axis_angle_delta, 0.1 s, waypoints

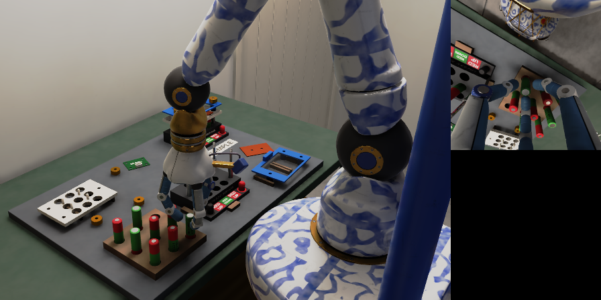R 335 116 83, 0 0 -100, 0 100 0, 28, tips 0 -22 146, 19 11 147, -19 11 147. Base. Camera -161 666 630, 53 -70 -48, -79 -61 2

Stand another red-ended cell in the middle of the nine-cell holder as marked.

position: 0.0 0.0 0.1; rotation: 0.93 0.35 0.12 0.4; gripper: 1.9; thumb: 0.0 0.4 0.0; index: -0.5 -0.3 0.0; middle: 0.5 -0.2 0.0
base: 0.1 0.0 0.0
